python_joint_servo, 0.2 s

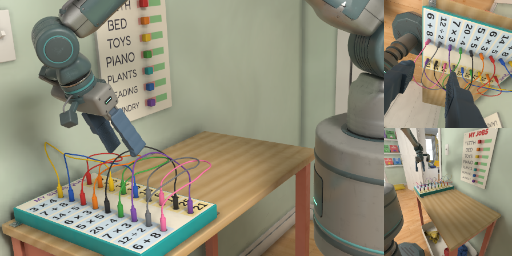R joints -23 46 82 -18 74 147, 573 152 218, -19 -41 -89, 90 -44 0, 60. Torso joints 179. Base. Camera 187 1064 535, 23 -93 -29, -97 -22 -5
arm.servo_j([-0.404, 0.798, 1.431, -0.314, 1.285, 2.574])
arm.gripper.move(0.060)
torso.move(0.179)
base.move(0.000, 0.000, 0.000)

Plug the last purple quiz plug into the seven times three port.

finish()
